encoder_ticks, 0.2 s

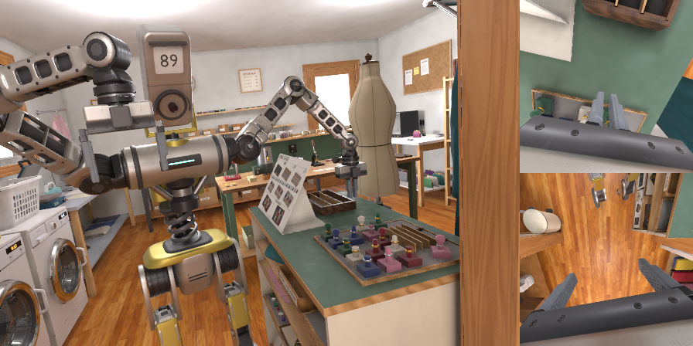R joints 137 36 -105 98 -51 99 -119, 378 -141 385, 0 0 -100, 0 100 0, 110. L joints 13 133 -84 99 -30 39 105, 92 631 117, 0 0 -100, 23 97 0, 11. Torso joints 483. Base. Camera 991 -157 447, -90 41 -17, 43 90 -12
3610,2454,854,3168,1470,3170,689,110,2201,3557,1096,3170,1711,2494,3245,11,483,0,0,2048

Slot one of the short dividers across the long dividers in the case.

3610,2455,854,3168,1470,3170,689,110,2119,3540,1214,3165,1711,2496,3318,11,483,0,0,2048
